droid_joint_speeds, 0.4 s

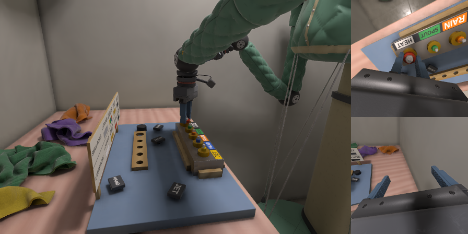R joints -6 8 -24 140 -26 -70 5, 593 -127 300, 93 -6 -37, 7 -94 34, 110. L joints 68 54 -100 114 66 -71 -134, 623 251 92, 0 0 -100, 33 94 0, 31. Torso joints 886. Camera 577 941 322, 11 -94 -31, -99 -12 1

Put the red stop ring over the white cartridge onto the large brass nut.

[0.00, 0.00, 0.00, 0.00, 0.00, 0.00, 0.00, 0.00, 0.01, 0.01, 0.01, 0.02, 0.02, -0.02, 0.00, 0.76, -0.001]
